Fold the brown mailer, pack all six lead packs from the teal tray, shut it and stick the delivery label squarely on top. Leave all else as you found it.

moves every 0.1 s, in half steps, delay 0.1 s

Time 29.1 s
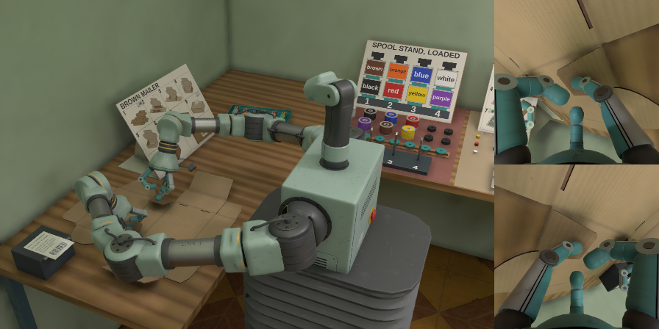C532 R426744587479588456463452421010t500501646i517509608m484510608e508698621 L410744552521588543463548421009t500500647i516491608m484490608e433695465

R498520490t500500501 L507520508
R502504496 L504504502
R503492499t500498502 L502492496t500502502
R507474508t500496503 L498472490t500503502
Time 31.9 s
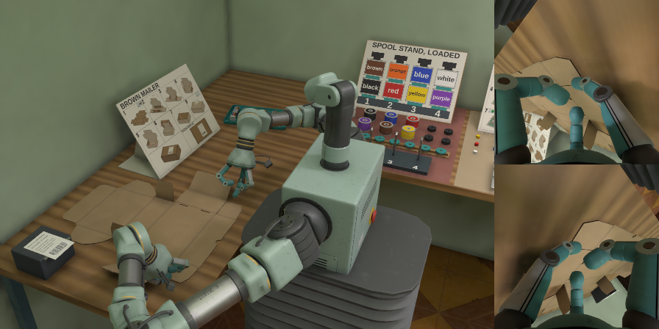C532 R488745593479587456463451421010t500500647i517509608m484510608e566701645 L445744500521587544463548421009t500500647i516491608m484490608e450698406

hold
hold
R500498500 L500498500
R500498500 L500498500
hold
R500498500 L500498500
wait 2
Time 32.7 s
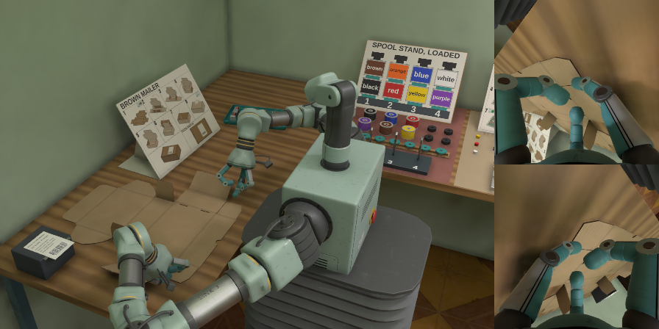C532 R488745593479587456463452421010t500500647i517509608m484510608e565701645 L445744500521588544463548421009t500500647i516491608m484490608e450698406

R501516498 L503516499
R502532496 L503532499
R503538495 L503538499
R501530494 L504530502
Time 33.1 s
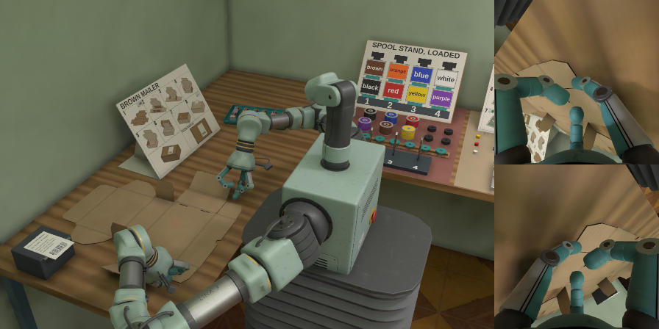C532 R488748593479587456463452421010t500500647i517509608m484510608e565702645 L445748500521588544463548421009t500500647i516491608m484490608e450699406

R497514492 L505514507
R496504487 L507504513
R495498484 L510496516
R494496481 L510494516
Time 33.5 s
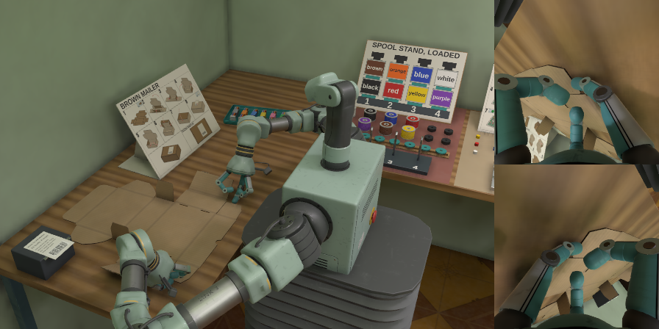C532 R487751592479587456463451421010t500501646i517509608m484510608e565704645 L445750501521588544463548421010t500500647i516491608m484490608e450701407

R496490487 L507490513
R496486487 L506486510t500499499
R498478487 L506478510t500497498
R496472487t500504498 L506470510t500495497
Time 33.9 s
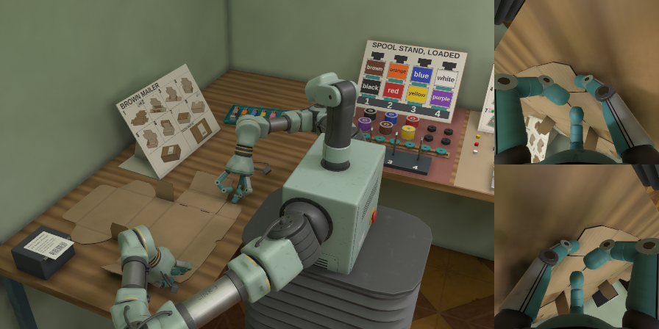C532 R487749591479588457462452421012t500496649i517509608m484510608e563704644 L446749503520588543463548420013t500505649i516491608m484490608e449701408

R495462484503500499500t500506497 L510462512497500501500
R495458479508500497500t500508496 L513458518494500503500t500492496
R490454472517500493500 L516456526483502507500
R485456463527498487500t500510495 L518456534473502513500
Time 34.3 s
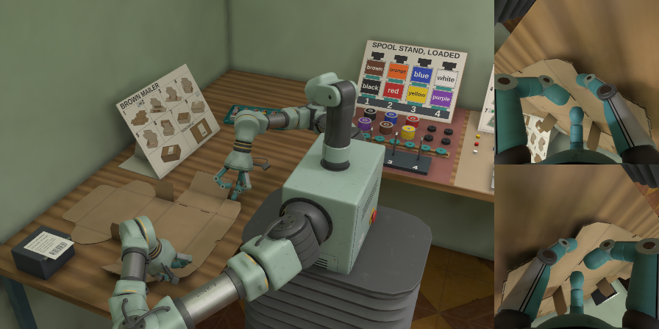C532 R486744589480589460461455420014t500493650i517509608m484510608e561702645 L447743504519589541463545419014t500508650i516491608m484490608e448699410

R481458454536498483500t500511494 L523458543464502517500t500489495e438446612
R478462448542498479500 L526462550458500521500t500488494e436438636
R476468442545500478500t500516492 L528470555455500522500t500487493
R474478441542500479500t500517491 L530478556456500520500t500486493
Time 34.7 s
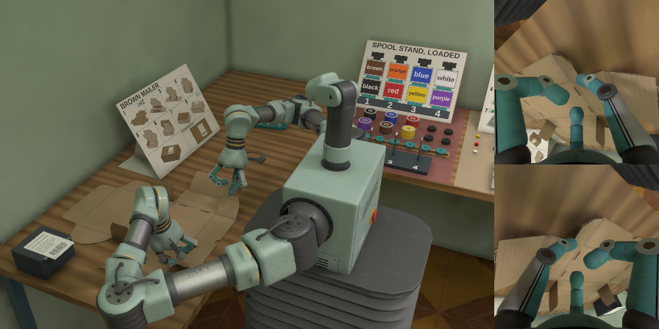C532 R484736584490597479458477412014t500493649i517509608m484510608e544695643 L449736509510597521459523412013t500506649i516491608m484490608e439690424

R477490445533500483500t500512494 L526490550465500516500t500488494
R482496457524500488500t500505497 L521494538476500512500t500493497
R493496478t500502500 L511496517
R505498503503500499500t500498502 L501498494499500502500t500501501
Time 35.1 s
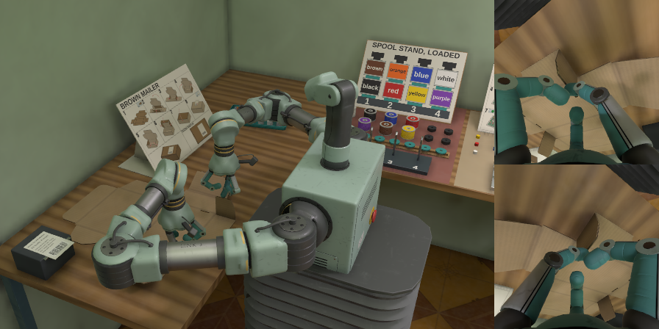C532 R480734577499600498457497410017t500512638i517509608m484510608e523686634 L452734516501600502458502409017t500488639i516491608m484490608e433681447

R519500532487500507500t500496503 L487500464513500493500t500504503
R530504556475500514500t500493505 L476502442526500489500t500506504
R537510571461500518500t500492505 L468508427537500481500t500507505
R539518577456500520500t500492505 L465516423544500480500t500508505
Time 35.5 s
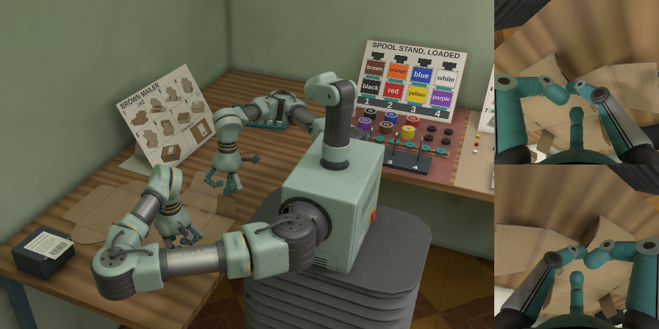C532 R483734582495599491457489410015t500508642i517509608m484510608e529687637 L450734511505599510458511410014t500492642i516491608m484490608e434683440

R535528568455500522500t500493504 L471528431547500479500t500506504
R528538555457500523500 L477538445544500480500t500504502
R517540532463500519500 L486540466538500484500
R508534515470500514500 L492536485530500486500
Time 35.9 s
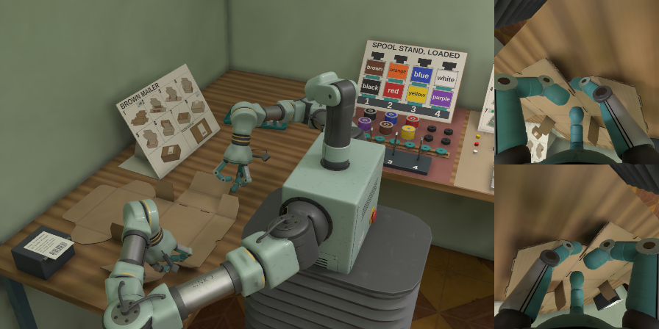C532 R488739592484593466461462416009t500500646i517509608m484510608e555696645 L446739501516593534461538416010t500499647i516491608m484490608e444692414

R502520505482500509500 L498522495
L500510500509500496500
hold
L503498499
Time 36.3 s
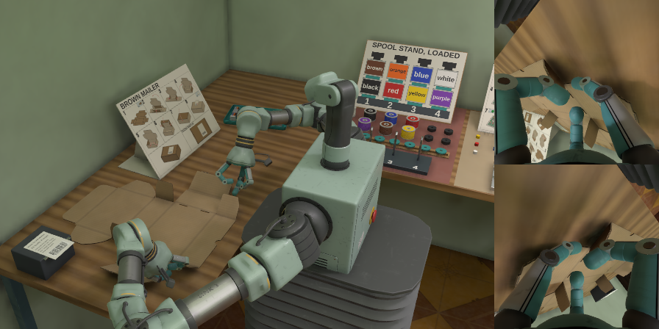C532 R488743593479587456463451421009t500500647i517509608m484510608e565700645 L445742500521588544463548421009t500500647i516491608m484490608e450697407

hold
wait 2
R495506484 L507504513
R488512467 L513510527
R483510455 L518508539
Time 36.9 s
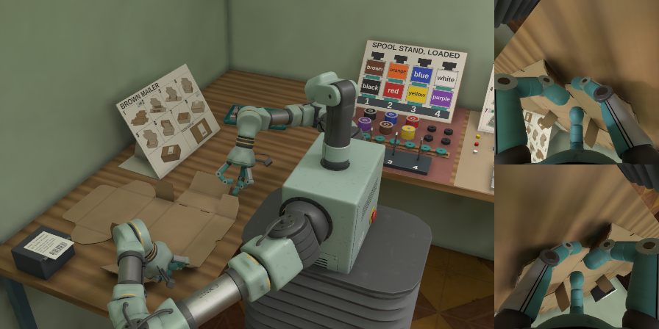C532 R488743593479587456463452421009t500500647i517509608m484510608e565701645 L445743501521587544463548421009t500500647i516491608m484490608e450697407

R481500454 L521500542
R483486459 L519486537
R485476463 L520476535
R485470463 L518470534
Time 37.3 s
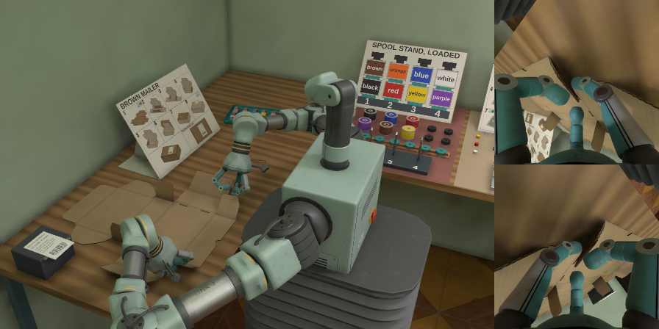C532 R485744585479587456463452421009t500500647i517509608m484510608e558703644 L448743507521587544463548421009t500500647i516491608m484490608e447699412

R483470459e454492494 L521472538
R481476454 L523476543
R478484450t500501500 L525482547
R478490448 L527492552e476502555
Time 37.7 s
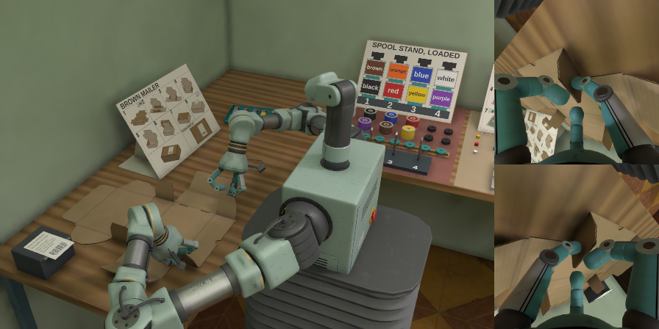C532 R482740579479588456463452421010t500499647i517509608m484510608e551702643 L451739513521588544463548421009t500500647i516491608m484490608e443699418

R476498447 L527500552
R476508447 L527510552
R477518450 L527518548
R479528453t500502499 L524528544
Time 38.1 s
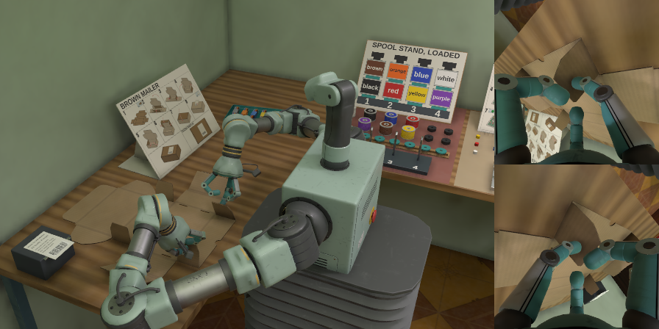C532 R477739571479588456463452421010t500499647i517509608m484510608e542704640 L455739522521588544463548421010t500501647i516491608m484490608e439700427

R484536458 L521536538t500499499
R486540466 L517540532
R491542473 L514540525
R495532484 L510532516
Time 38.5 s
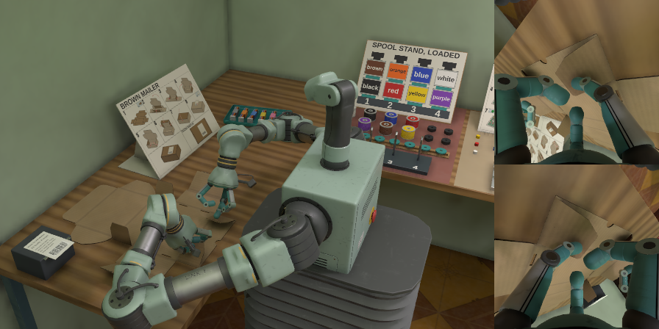C532 R474745564479588456463452421010t500501646i517509608m484510608e536708636 L458744529521587544463548421010t500500646i516491608m484490608e438704434

R498520490 L505520507
R501504498t500499500 L502504501
R502494501t500496501 L502492496t500502502
R507474508t500495502 L498474490
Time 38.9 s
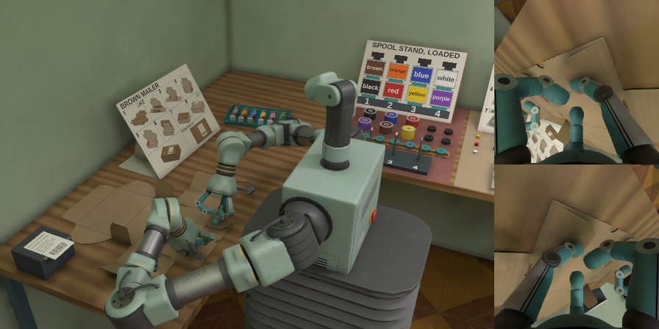C532 R473749562479587456463451421012t500504644i517509608m484510608e535711635 L459749531521587544463548421011t500497645i516491608m484490608e439707436

R511454517t500495503 L494454481t500503502
R517442529 L489442469t500502501
R520440535t500498502 L484440460t500502501
R523444543 L479444453
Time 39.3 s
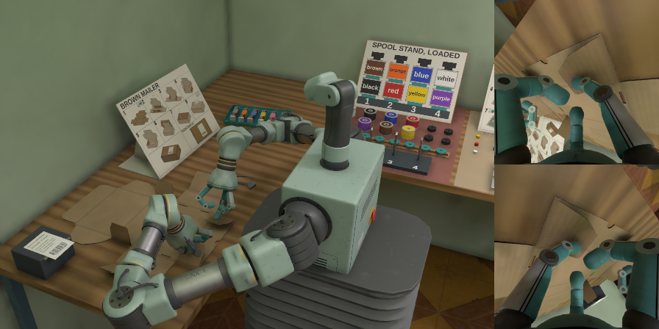C532 R474744564479587456463452421010t500499647i517509608m484510608e536708637 L458743529521587544463548421009t500500647i516491608m484490608e438704434

R525446547t500501500 L478446450t500501500
R520442540t500502499 L483440459t500499499
R514432525 L489432474
R502424517 L489426487t500499500
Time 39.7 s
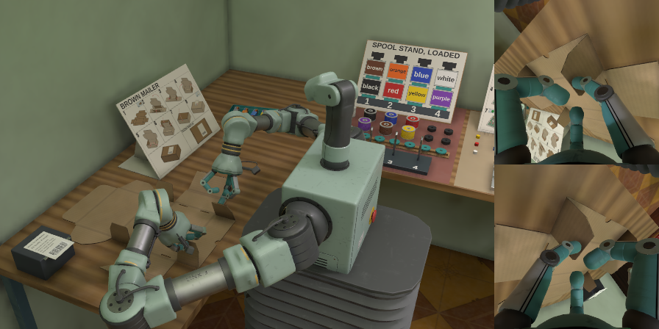C532 R478735571479587456463452421010t500499647i517509608m484510608e542702641 L455734521521587544463549421010t500501647i516491608m484490608e439698427

R496422516 L485424494
R491428518 L482428495
R492436516 L483434498
R495456509 L488454496
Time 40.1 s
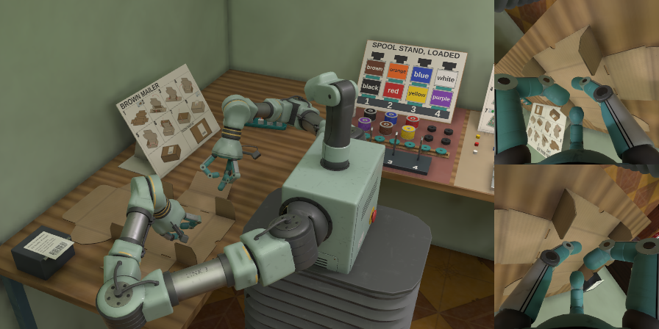C532 R478723575479587456463452421010t500500647i517509608m484510608e541695642 L452722519521587544463548421009t500500647i516491608m484490608e438691426

hold
hold
R500496500
hold
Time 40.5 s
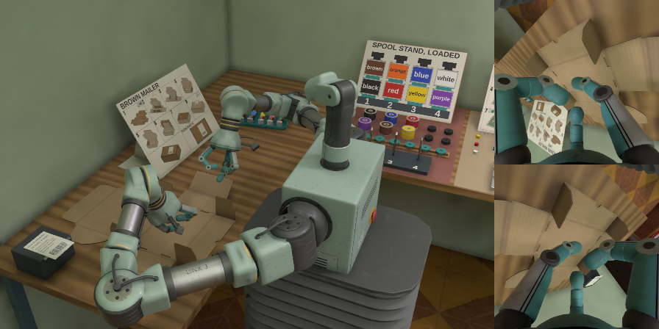C532 R477717576479587456463452421009t500500647i517509608m484510608e540692642 L450717519521587544463548421009t500500647i516491608m484490608e438688427

hold
R503498499 Lt500504502i501499504m499500504
Lt500524507i508495521m492495521
Lt500552507i529483537m471483537
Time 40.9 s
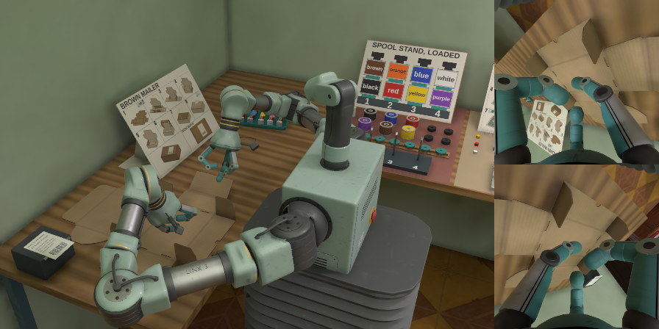C532 R477717576479587456463452421009t500500647i517509608m484510608e540691642 L450717519521587544463548421010t500501647i517490609m483490609e438688427

Lt500568499i543475532m457475532
Lt500550495i544475515m456475515
Lt500530492
Lt500513495i513493498m487493498
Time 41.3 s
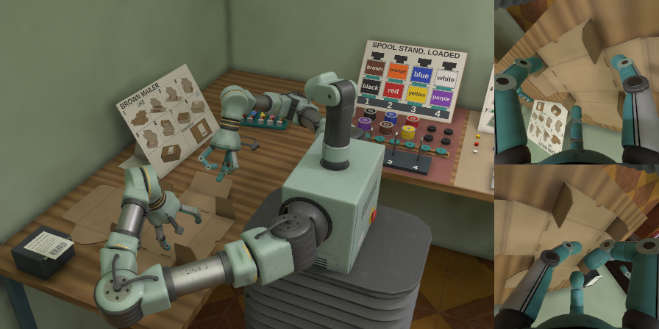C532 R477717576479587456463452421009t500500647i517509608m484510608e540692642 L450717519521587544463548421120t500569652i558466648m442466648e438688427

hold
hold
Rt500496502i501501504m499500504
Rt500476507i508505521m491505521
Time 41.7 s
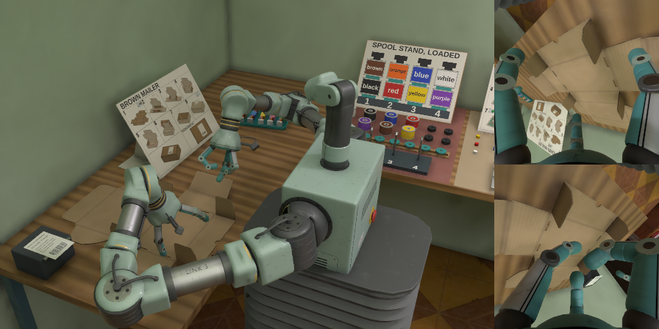C532 R477717576479587456463452421009t500500647i517509608m484510608e540692642 L450717519521587544463548421142t500582647i571459647m429459647e438688427

Rt500447507i529517537m471516537
Rt500438501i543525532m457525532
Rt500449494i544525515m456525515
Rt500468492
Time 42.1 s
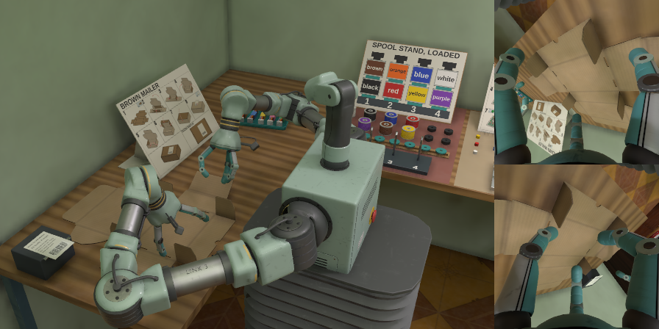C532 R477717576479587456463452421084t500450655i543525645m457525645e540692642 L450717519521587544463548421142t500582646i571459646m429459647e438688427

Ri512507498
Rt500494497m496502499
hold
R500498504t500509500i493496500m507496500 L502498505499500502500t500491500i492504500m507504500
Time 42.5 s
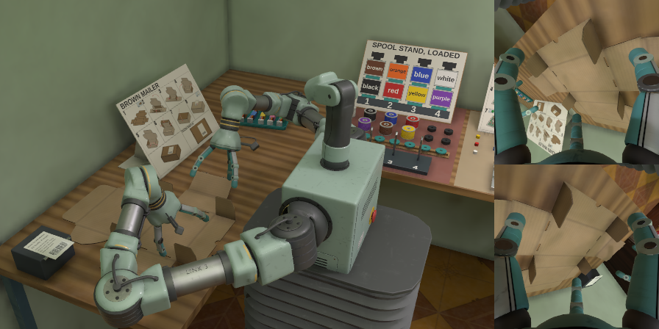C532 R477717576479587456463452421142t500419647i570540647m430540647e540692642 L450717519521587544463548421142t500582646i571459646m429459647e438688427

R497498514t500513500i490494500m510494500 L499500515496500503500t500487500i489506500m510506500
R492500528501496503500t500511499i491495499m509495499 L494502529491500504500t500489500i490506500m510505500
R490500537502490510500t500507499i491495499m509495499 L490502540487500507500t500492500i490506500m509505500
R487500547502480517500t500505500i490495500m509495500 L489504551485500508500t500494500i490506500m510505500
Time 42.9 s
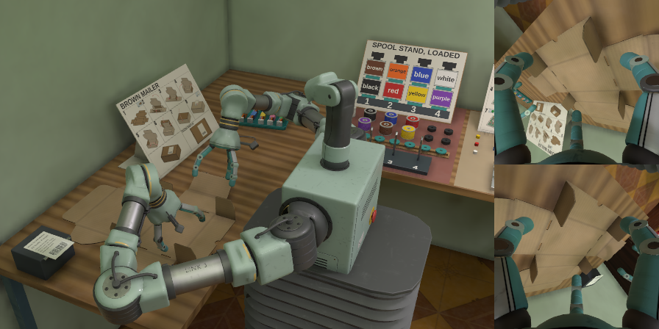C532 R476717578479587456463452421124t500431647i561535647m439535647e541691642 L450717521520588542462547420124t500570647i560465647m439465647e437687429

R486498553502472522500t500505500i490494500m510494500 L488504557482500509500t500495500i490506500m509505500
R486498558503466524500t500505500i489494500m510494500 L487506563479500510500t500495500i490506500m509505500
R486498562504464527500t500507500i490494500m510494500 L484506570476500512500t500493500i490506500m509506500
R486498562503462529500t500508500i491495500m510494500 L484508575476500512500t500492500i490506500m510506500
